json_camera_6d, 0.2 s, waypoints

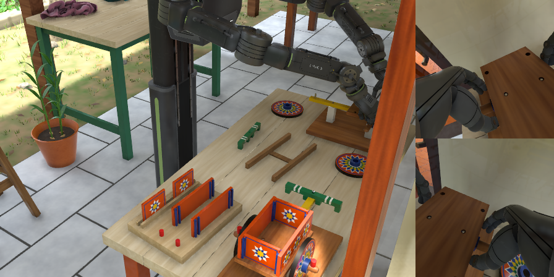R 527 -59 1522, 16 61 78, 79 40 -47, 48, tips 11 10 104, 18 71 105, 5 70 105, -8 34 55, -18 33 50. L 597 -117 1611, -20 93 31, -89 -30 33, 48, tips 10 -10 104, 18 -70 105, 5 -71 105, -8 -34 55, -18 -33 49. Base. Camera 872, 0 -84 -54
{"right": {"position": [0.527, -0.059, 1.522], "rotation": [0.596, -0.688, 0.415, 0.787, 0.398, -0.471], "gripper": 0.048, "thumb": [0.011, 0.010, 0.104], "index": [0.018, 0.071, 0.105], "middle": [0.005, 0.070, 0.105], "ring": [-0.008, 0.034, 0.055], "little": [-0.018, 0.033, 0.050]}, "left": {"position": [0.597, -0.117, 1.611], "rotation": [-0.403, 0.211, -0.890, -0.893, -0.304, 0.332], "gripper": 0.048, "thumb": [0.010, -0.010, 0.104], "index": [0.018, -0.070, 0.105], "middle": [0.005, -0.071, 0.105], "ring": [-0.008, -0.034, 0.055], "little": [-0.018, -0.033, 0.049]}, "base": [0.000, 0.000, 0.000]}

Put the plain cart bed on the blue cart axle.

{"right": {"position": [0.505, -0.065, 1.494], "rotation": [0.590, -0.692, 0.416, 0.792, 0.395, -0.465], "gripper": 0.026, "thumb": [0.012, 0.022, 0.104], "index": [0.020, 0.059, 0.105], "middle": [0.005, 0.058, 0.105], "ring": [-0.008, 0.034, 0.055], "little": [-0.018, 0.033, 0.049]}, "left": {"position": [0.595, -0.152, 1.610], "rotation": [-0.412, 0.197, -0.889, -0.888, -0.305, 0.344], "gripper": 0.059, "thumb": [0.012, -0.004, 0.104], "index": [0.020, -0.075, 0.105], "middle": [0.005, -0.074, 0.105], "ring": [-0.008, -0.034, 0.054], "little": [-0.017, -0.033, 0.050]}, "base": [0.000, 0.001, 0.000]}
